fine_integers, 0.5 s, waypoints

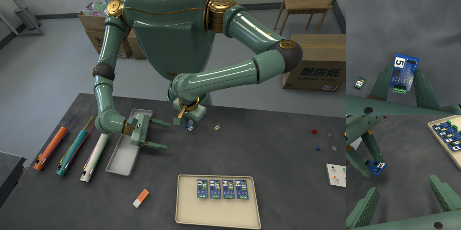R 555 142 68, -23 85 -48, 97 26 -1, 82. L 467 214 52, 1 -3 -100, -33 -94 3, 34. Camera 820 384 664, -49 -34 -80, -36 92 -17
55505,14193,6792,-13253,-17111,-7733,8209,46697,21405,5224,30690,-5197,212,3380

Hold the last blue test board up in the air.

55518,14188,6766,-13257,-17110,-7729,8209,49686,20259,7496,24105,-18332,2022,46
